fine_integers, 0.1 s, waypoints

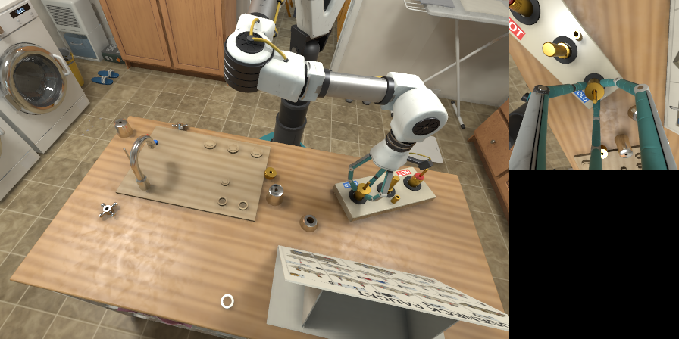R 569 -246 75, 0 0 -100, 2 -100 0, 32, tips 0 -23 198, 23 7 199, -15 15 198. Base. Camera 699 -757 698, -47 36 -81, 55 83 5
56921,-24599,7539,-31386,-350,-14,3243,0,-2276,19845,2297,658,19943,-1471,1525,19843,0,0,0

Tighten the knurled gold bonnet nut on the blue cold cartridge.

56940,-24531,8121,-31388,-82,13,3964,0,-2690,19878,2670,861,19982,-1742,1806,19881,5,-26,8
